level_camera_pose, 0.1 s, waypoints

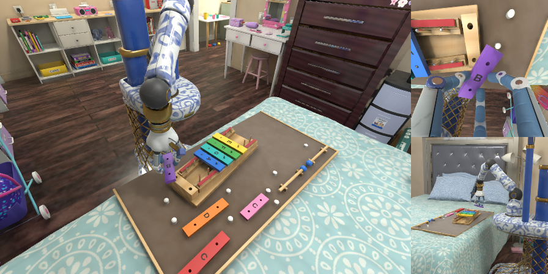R -122 480 440, -1 100 0, -97 -1 -24, 35, tips 0 -28 147, 20 14 145, -19 14 146. Base. Camera 597, 1 64 77, 100 -1 0
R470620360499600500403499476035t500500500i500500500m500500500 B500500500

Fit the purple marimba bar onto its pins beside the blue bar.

R483620364500600501417501445018t500509497i495495498m506494497
